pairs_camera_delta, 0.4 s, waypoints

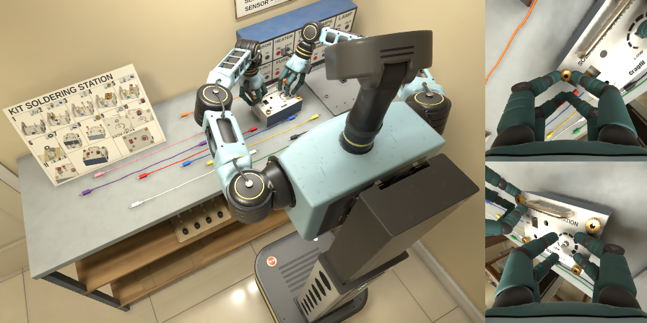R 168 -273 1203, -32 76 56, 66 -24 71, 22, tips 19 -19 131, 19 19 131, -19 19 131, -19 -19 131. L 41 -233 1194, 12 56 82, 91 27 -31, 11, tips 19 13 130, 19 -14 130, -19 -4 130, -19 5 130. Base. Camera 963, -5 -54 -84

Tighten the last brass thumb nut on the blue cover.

R: position x=+1 y=+8 z=+11 rotation rx=-0.5 ry=-0.1 rz=-0.3 grip=+19 index index_x=+0 index_y=+19 index_z=+3 middle middle_x=+0 middle_y=+29 middle_z=+3 ring ring_x=+0 ring_y=+1 ring_z=+0 | L: position x=-5 y=-3 z=+4 rotation rx=+2.2 ry=+8.5 rz=+14.7 grip=-11 thumb thumb_x=+0 thumb_y=-27 thumb_z=-16 index index_x=+0 index_y=+40 index_z=-29 middle middle_x=+0 middle_y=+36 middle_z=-32 ring ring_x=+0 ring_y=-36 ring_z=-31 | base forward=+0 left=+0 turn_left=+0.0
